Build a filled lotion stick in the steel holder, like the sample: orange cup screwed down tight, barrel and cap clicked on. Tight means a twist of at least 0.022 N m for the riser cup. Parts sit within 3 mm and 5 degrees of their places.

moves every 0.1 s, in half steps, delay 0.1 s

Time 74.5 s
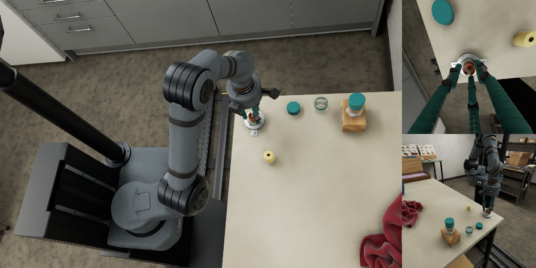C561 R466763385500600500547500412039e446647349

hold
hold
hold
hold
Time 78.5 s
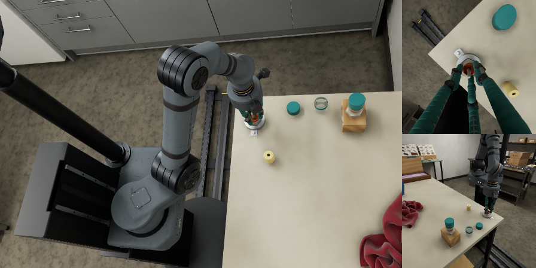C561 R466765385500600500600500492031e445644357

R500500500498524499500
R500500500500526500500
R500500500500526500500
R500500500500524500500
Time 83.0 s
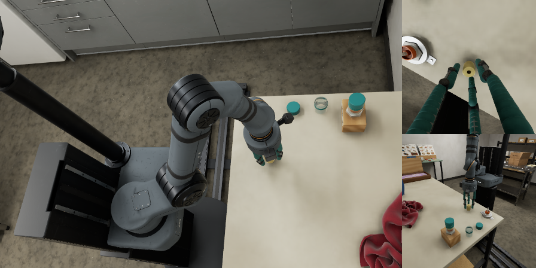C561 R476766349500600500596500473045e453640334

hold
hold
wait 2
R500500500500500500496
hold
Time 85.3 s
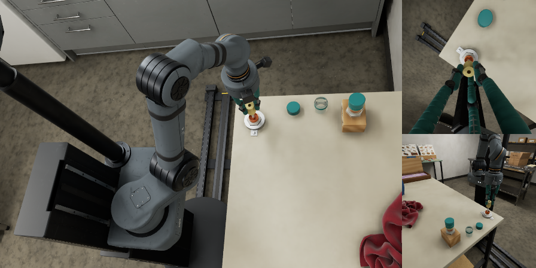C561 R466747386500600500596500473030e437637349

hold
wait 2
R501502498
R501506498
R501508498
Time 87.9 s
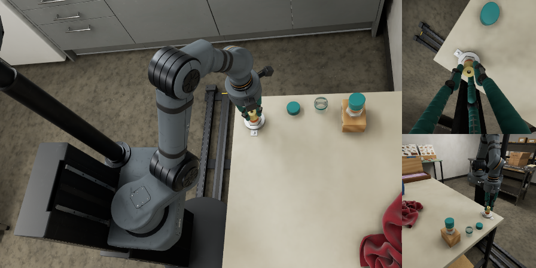C561 R466758385500600500596500473030e441641354

R500502500
hold
hold
R500502500500500500515
hold
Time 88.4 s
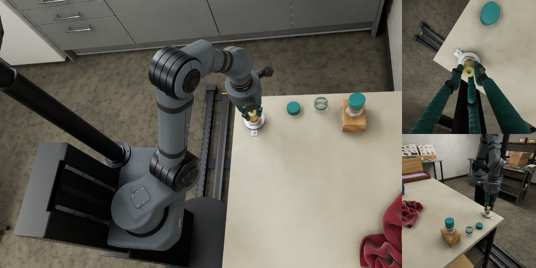C561 R466759385500600500596500473031e441641354

hold
hold
hold
hold
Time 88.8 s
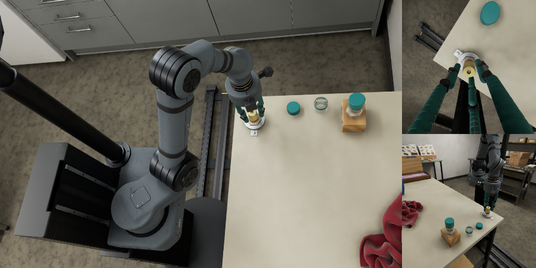C561 R466759385500600500596500473045e441641355

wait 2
R500478500500494500514
R503458499500490500500
R518458499500488500500
R539472502500490500500
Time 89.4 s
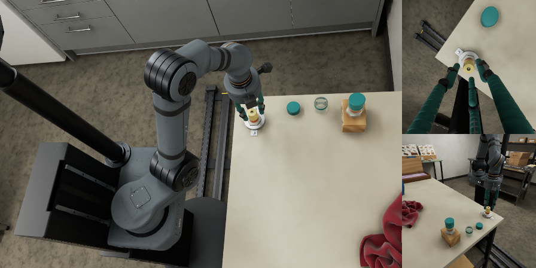C561 R468752385500600501598500479056e440639351

R566484505499490502500
R587492506499488502500
R596498506500488500500
R597502504501490498500
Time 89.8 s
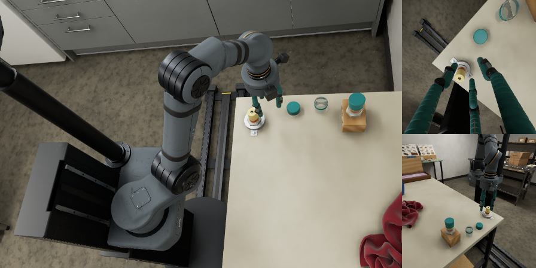C561 R485750386499600500599501488059e450644352

R596504506501490498500
R598508507501488498500
R597510509501488498500
R595512508503490499500
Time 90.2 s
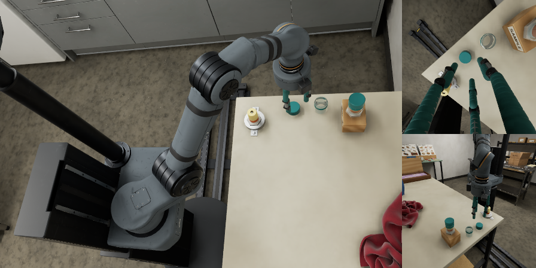C561 R504751387499600499600501495059e460652354

R585516506503490497500
R573518504502490496500
R549520504
R524520504501498498500
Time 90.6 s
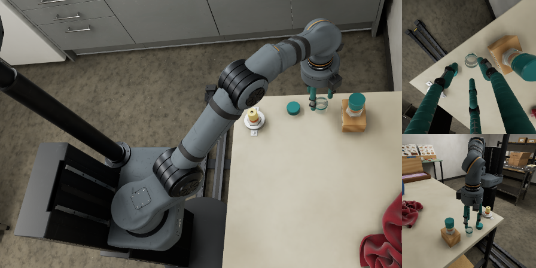C561 R521754388499600500600501502059e472666357

R511512505
hold
hold
R500500500501500498500
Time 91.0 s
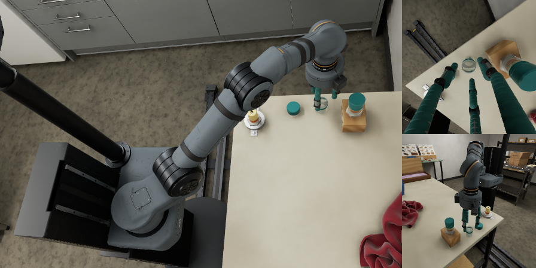C561 R523757389499600500600501503059e475671358

hold
hold
R498514499
R496530498
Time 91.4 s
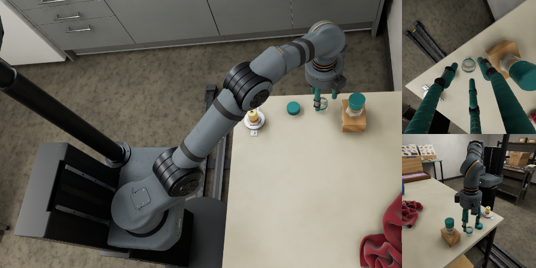C561 R522758389500600500600500503059e474670357

R496538498
R498536499
R500528500
R500518500
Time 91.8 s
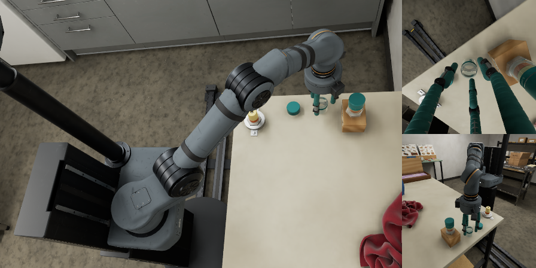C561 R522765388500600500600500503059e475673358

R500510500
hold
hold
R500498500500500500471
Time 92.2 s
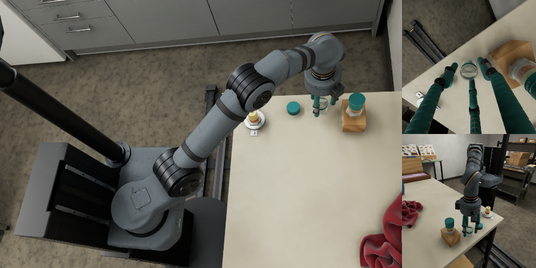C561 R522767388500600500600500503059e476673358

hold
R500500500
hold
hold
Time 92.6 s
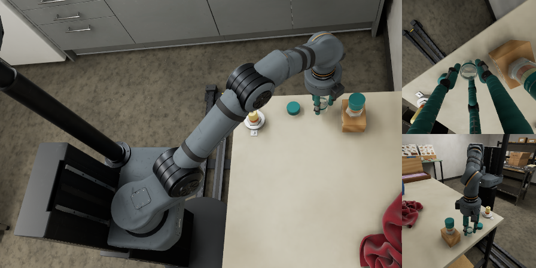C561 R522767388500600500600500503041e476673358

hold
hold
hold
hold
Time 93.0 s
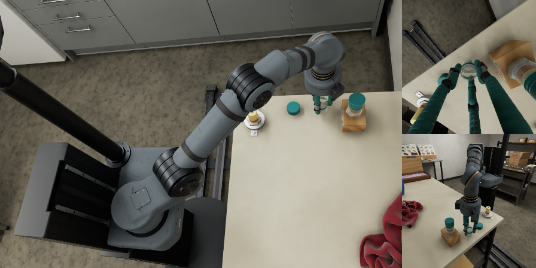C561 R522767388500600500600500503040e476673358

hold
R487478499
R470456498
R444444497
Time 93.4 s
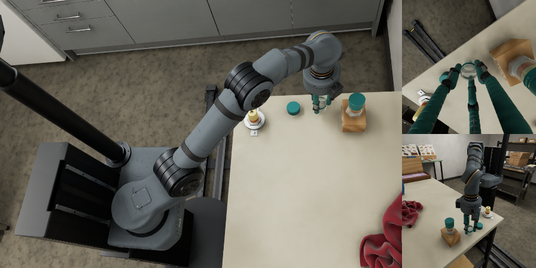C561 R519762388500600501600500503040e473667357

R421446495
R410452495
R404456494
R401462495
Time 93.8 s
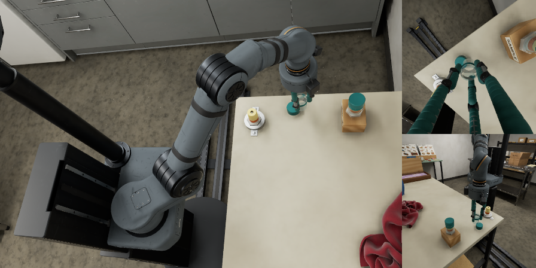C561 R503752387501600501600499503040e463654354

R401466495
R400470494
R401476495e440464477
R408484494
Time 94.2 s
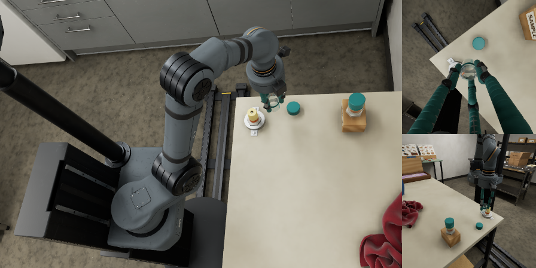C561 R482745386501600501600499503040e447642350

R424494494
R448508499
R471516500
R487514499
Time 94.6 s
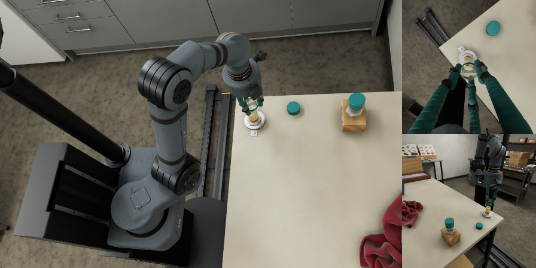C561 R467745385500600500600500503040e438637347

hold
R500500500
hold
hold
hold
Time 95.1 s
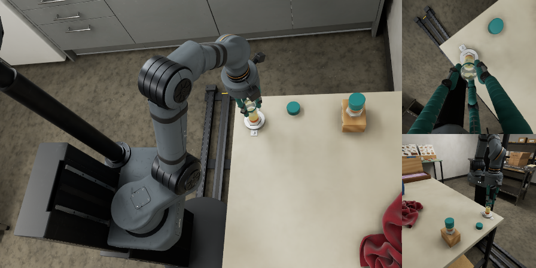C561 R466746385500600500600500503040e438637347

R500502500
R499506502
R499510502
R500514500
R500518500
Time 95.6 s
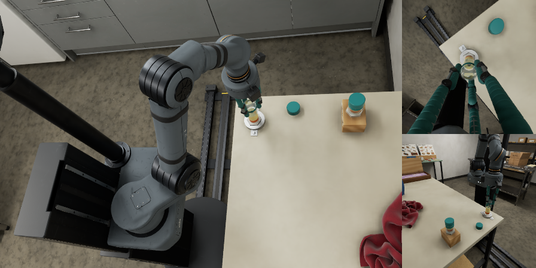C561 R466748385500600500600500503040e438638348

R500520500
R500524500
R501526498
R501524498
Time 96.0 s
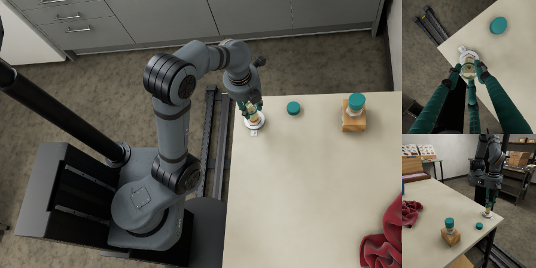C561 R466753385500600500600500503040e440640351

R500518500
R500514500
R500510500
R500508500
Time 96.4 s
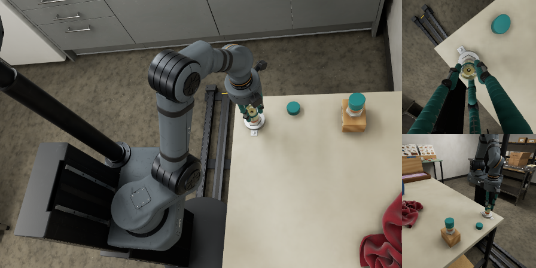C561 R466757385500600500600500503040e442641352

hold
R500504500
hold
hold
R500496500
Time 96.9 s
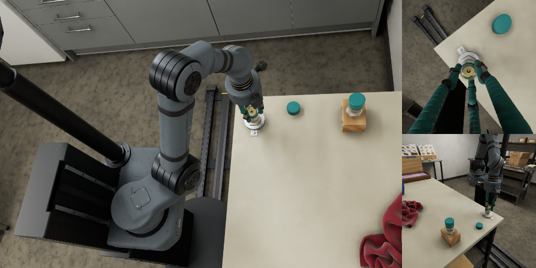C561 R466757385500600500600500503040e442641353

R500492500
R500492500
hold
hold
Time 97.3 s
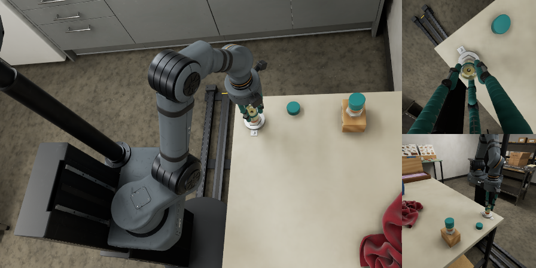C561 R466756385500600500600500503040e441640352

hold
R498504499
hold
hold
hold
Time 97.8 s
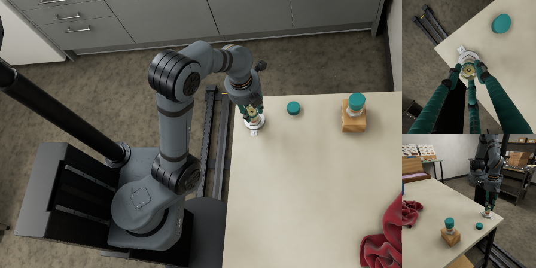C561 R466756385500600500600500503040e441640352

R500502500
R500506500
R500506500
R500504500
R500502500
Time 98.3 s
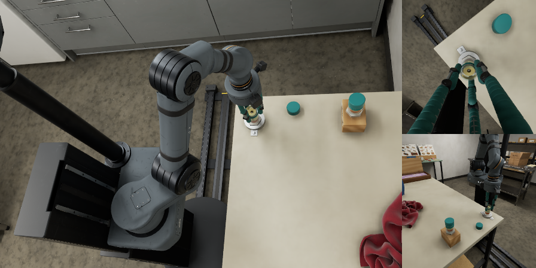C561 R466757385500600500600500503040e442641353

hold
hold
R500502500
R500508500
R500512500
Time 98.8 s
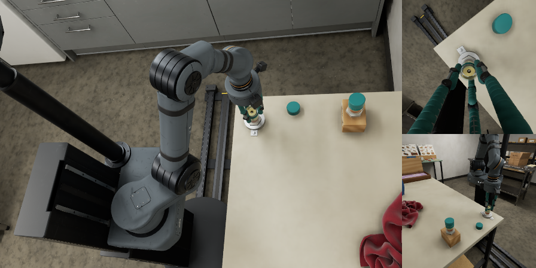C561 R466758385500600500600500503040e442641353

R500512500
R500510500
R500508500
R500510500
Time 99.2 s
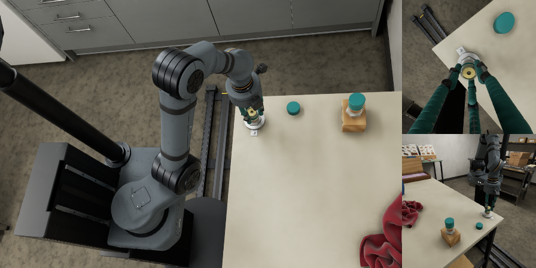C561 R466760385500600500600500503040e443642354

R500510500
R500512500
R500514500
R500516500
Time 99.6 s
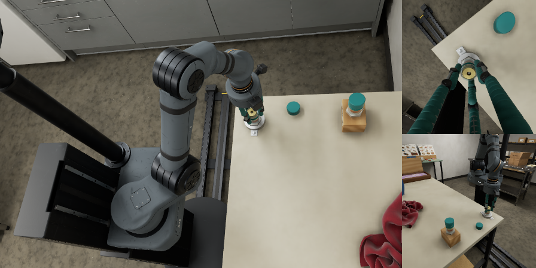C561 R466761385500600501600500503040e443642355

R500518500
R500518500
R502502501
hold
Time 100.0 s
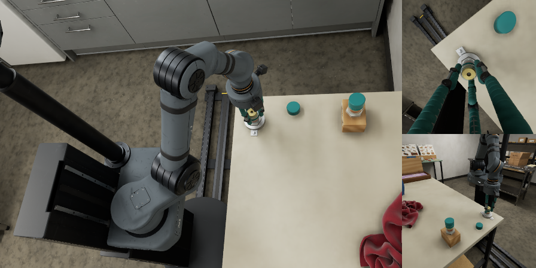C561 R466762385500600501600500503040e444643355

hold
R500502500
hold
hold
R500496500
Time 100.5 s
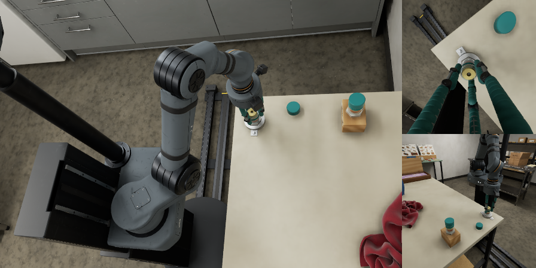C561 R466762385500600500600500503040e443643355

R500492500
hold
hold
hold
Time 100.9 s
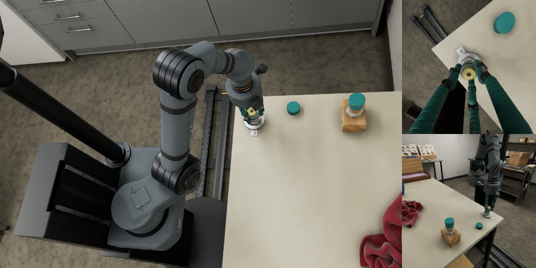C561 R466761385500600500600500503040e443642354

R500502500
R500504500500500500515
R500504500
hold
hold
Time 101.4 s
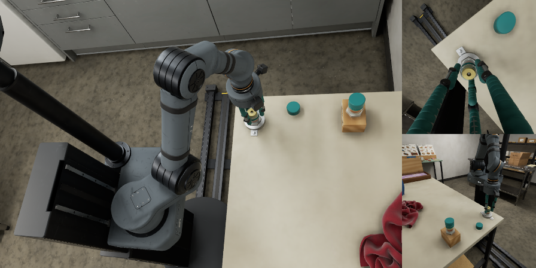C561 R466761385500600500600500503052e443642355

hold
hold
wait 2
R500472500498500499506
R502446501
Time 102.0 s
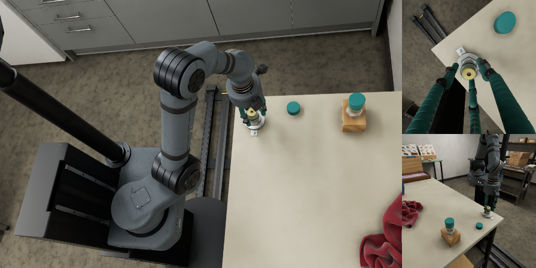C561 R466759385500600500600500503055e442641354

R514440504
R532450506
R567474513
R594500516
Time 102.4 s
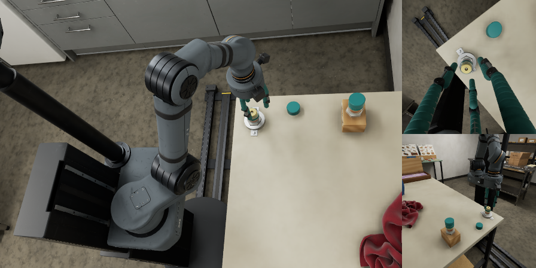C561 R474749387500600500600500503061e443640351

R604522516
R600534517
R584546514
R568552511
